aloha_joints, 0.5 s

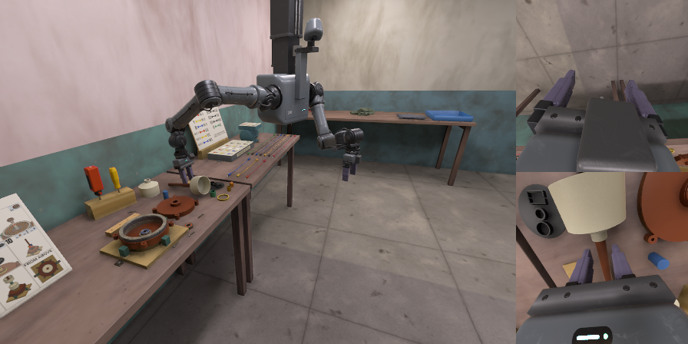R joints -29 102 -119 97 66 9 -105, -148 -628 869, 15 4 -99, 27 -96 0, 36. L joints 24 -10 -41 89 21 -115 25, 462 -44 873, 0 0 -100, 7 -100 0, 94. Torso joints 413. Base. Camera 928 -1187 1374, -65 66 -38, 72 70 -3
[0.426, -0.168, -0.711, 1.552, 0.370, -2.005, 0.444, 1.00, -0.498, 1.779, -2.077, 1.702, 1.149, 0.157, -1.840, 0.38, 0.413, 0.000, 0.000, 0.000]

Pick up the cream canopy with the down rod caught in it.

[0.425, -0.167, -0.711, 1.552, 0.370, -2.004, 0.444, 1.00, -0.481, 1.937, -2.211, 1.925, 1.262, 0.060, -1.782, 0.53, 0.414, 0.000, 0.000, 0.000]
